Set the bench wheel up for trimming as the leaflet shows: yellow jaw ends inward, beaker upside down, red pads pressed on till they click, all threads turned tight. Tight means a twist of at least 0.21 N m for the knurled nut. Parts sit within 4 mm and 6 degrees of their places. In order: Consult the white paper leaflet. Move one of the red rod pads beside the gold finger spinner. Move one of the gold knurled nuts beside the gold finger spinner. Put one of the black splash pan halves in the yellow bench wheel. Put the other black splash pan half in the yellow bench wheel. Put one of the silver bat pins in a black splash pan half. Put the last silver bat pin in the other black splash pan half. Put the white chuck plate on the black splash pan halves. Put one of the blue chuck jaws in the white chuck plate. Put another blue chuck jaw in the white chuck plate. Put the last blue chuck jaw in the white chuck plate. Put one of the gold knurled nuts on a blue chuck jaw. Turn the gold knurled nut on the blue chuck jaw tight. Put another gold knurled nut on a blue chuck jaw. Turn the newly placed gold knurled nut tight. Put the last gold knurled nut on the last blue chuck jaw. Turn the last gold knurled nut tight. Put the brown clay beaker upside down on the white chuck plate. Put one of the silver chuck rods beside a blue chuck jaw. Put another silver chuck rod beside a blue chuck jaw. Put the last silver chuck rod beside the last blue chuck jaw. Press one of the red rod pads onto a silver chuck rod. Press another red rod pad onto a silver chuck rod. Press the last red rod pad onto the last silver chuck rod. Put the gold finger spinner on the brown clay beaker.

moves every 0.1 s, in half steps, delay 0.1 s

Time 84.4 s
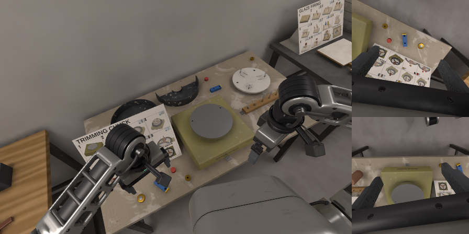C552 R547622309500600500421500439110e613587289 L464629293500600500421500438110e425590234

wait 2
R502500500
R504502501498502502500
R506504503499504506500
R508506503497504508500e516522498
R510506503495506509500e516522496
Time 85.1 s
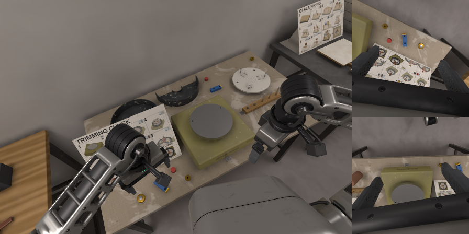C552 R548623309497600499420497440110e615591289 L464629293500600500421500438110e425590234

R510508503495506509500e518530498
R510512503493506511500e518538502
R510514503494504513500e519544504
R506516503492502513500
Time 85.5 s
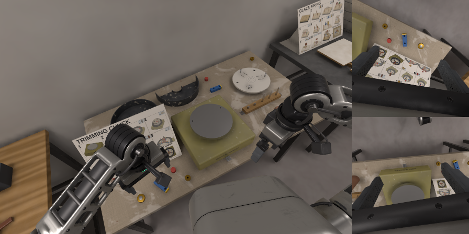C552 R550625310489599495418488444110e619598289 L463629293500600500421500438110e425590234

R502518502492500513500
R496518500492500513500
R490518499492498513500e503554522
R484518498492494513500e497554527
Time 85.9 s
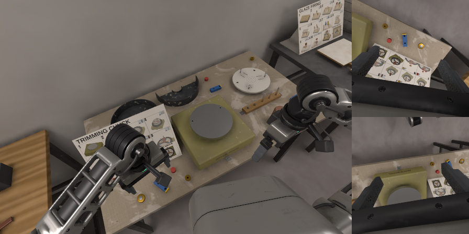C552 R550628310479597489420476445110e621610293 L464629293500600500421500438110e425590234

R479518497491490511500e490554533
R473516495493488509500e481548541
R469514494495486507500e473538546
R465512492497484504500e467532544
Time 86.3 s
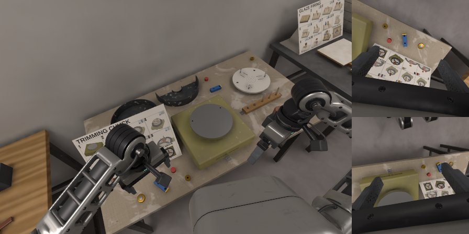C552 R545632309472594481426467441110e617620301 L464629293500600500421500438110e425590234

R462508489498482502500e462526547
R460504489502480500500e457514546 Le500498500
R460502489504480498500e453502542
R462498487507480495500e451492542 Le502498500
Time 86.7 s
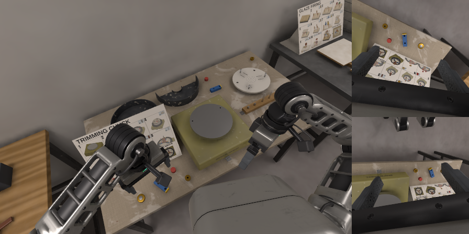C552 R537634307474594478435466432110e608623311 L464629293500600500421500438110e425589234

R464496486509482491500e452482536
R470496488511484491500e454478532
R472494489513484490500e457474528
R474494489513486490500e460466521
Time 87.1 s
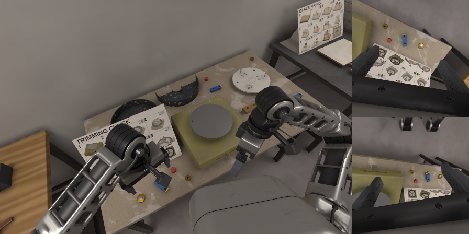C552 R530633305483597481443475422110e598619318 L464629293500600500421500438110e425589234

R479492491515488488500e464462517
R485494492515490488500e467464512
R487494496513492490500e473466507
R490494497511494491500e478468505
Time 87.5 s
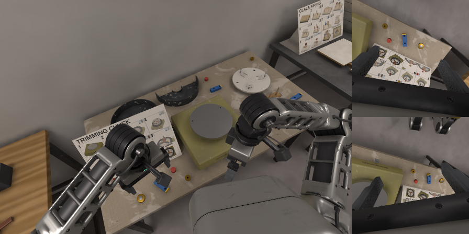C552 R526631303493599491448488415110e591611321 L463629293500600500421500438110e425589234

R492494497511496493500e480472502
R494494497509498493500e484478502
R498496498507498495500
R498498500506498497500
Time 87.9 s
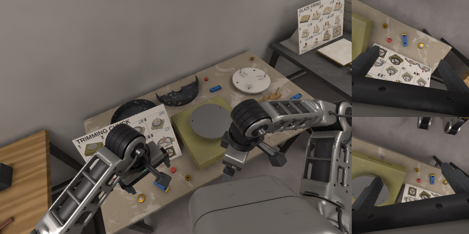C552 R524630302499600498450498413110e587606321 L463629293500600500421500438110e425589234

hold
hold
hold
R500506500e502502498 L500508500e498510502
R500522500e502516498 L500522500e498526502
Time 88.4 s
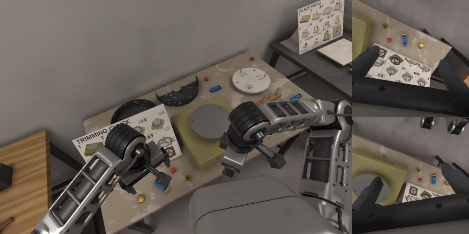C552 R524630302500600500451500413110e587606321 L464629293500600500421500438110e425590234

R500538500e502534498 L500538500e498538500
R500550500e502544500 L500550500e498544500
R500550500e502544500 L500550500e498544500
R500544500e500542500 L500544500e500542500
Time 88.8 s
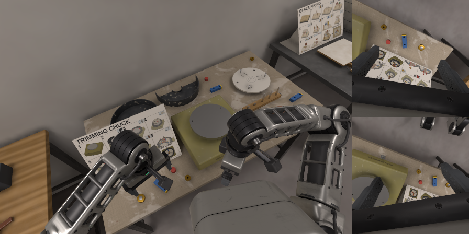C552 R524639302500600500451500413110e588614321 L464638293500600500421500438110e425599234

R500542500e498542500 L500542500e500542500
R500538500e498540500 L500538500e500540500
R500528500e496534500 L500528500e504536500
Le504520500
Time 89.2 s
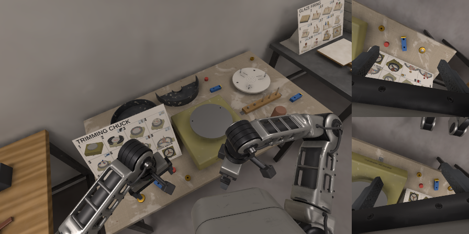C552 R524648302500600500451500413110e587623321 L464647293500600500421500438110e425607234

hold
L500498500
hold
hold
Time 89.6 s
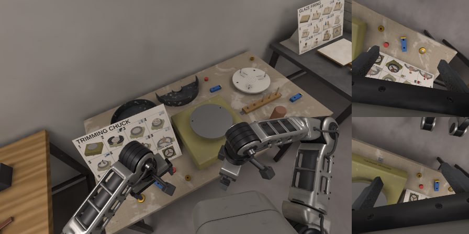C552 R524648302499600500451500413110e587623321 L464647293500600500421500438110e425608234

B501500499
B509500490
B523499474
R500502502 B538499456
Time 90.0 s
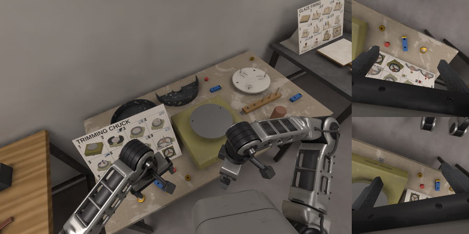C552 R525648305499600500448500415110e588623322 L464647298500600500419500441110e423608240

L501504506 B550498444
B557497436
B559496434
R502502502 B556497437
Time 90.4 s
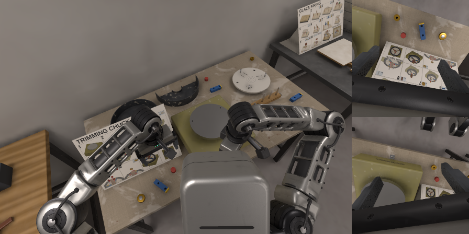C552 R529648323500600500434500425110e595623328 L468647327500600500410500457110e418608277

B548497446
B535498459
B521499475
R500498498 L500498496 B510500491
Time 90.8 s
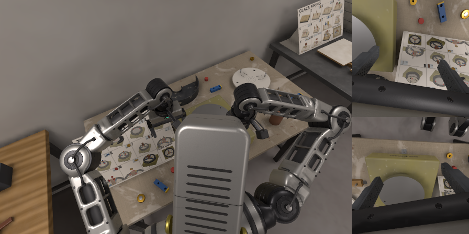C552 R535648335499600500425499434110e600624331 L475648347500600500405500468110e418608304

R498498498 L498498496 B512500500
B523500502
B531500500
B525500500
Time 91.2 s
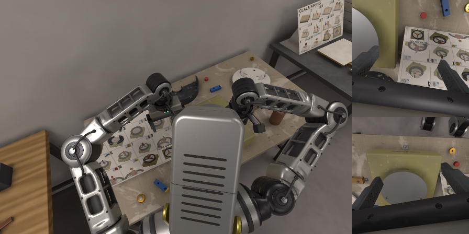C552 R532648342499600500425500434110e597623339 L472647354500600500405500468110e415608311

B514500503
B515500516
B527501532
R495502505 L495504505 B538502544
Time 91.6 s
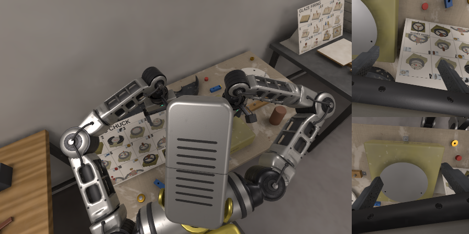C552 R525648351499600500428500431110e591623351 L465647360500600500407500464110e410608315

R495502505 B538502544
B528501532
hold
L504496498
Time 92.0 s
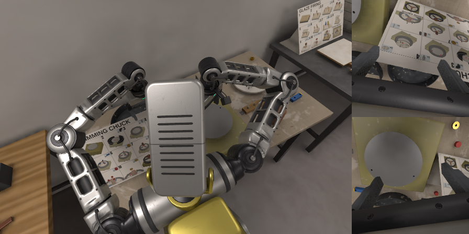C552 R511648365500600500435500424110e577623371 L450648368500600500410500455110e401608318

L504496498
R502500500
hold
hold
